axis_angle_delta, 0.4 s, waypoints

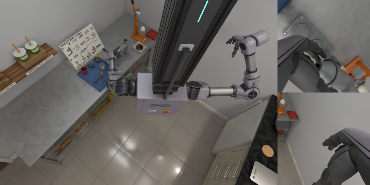R 314 -486 677, 0 -1 -100, 100 0 0, 96, tips 15 -12 123, 26 105 124, 5 106 125, -16 106 122, -40 102 103. L 694 315 172, 80 -60 0, -8 -11 99, 73, tips 15 -3 124, 24 -90 126, 5 -91 126, -15 -91 122, -37 -88 109. Base. Camera -467 182 1475, 46 -6 -88, 1 -100 7

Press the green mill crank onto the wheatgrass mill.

right position: 0.0 0.0 0.0; thumb: 0.0 0.0 0.0; index: 0.0 0.0 0.0; ring: 0.0 0.0 0.0
left position: -4.8 3.6 1.0; rotation: 0.01 -0.08 -1.00 0.1; gripper: 7.3; thumb: 0.0 0.0 0.1; index: 0.0 0.0 0.0; middle: 0.0 0.0 0.0; ring: 0.0 0.0 0.0; little: 0.0 -0.2 0.0
base: 0.0 0.0 0.0
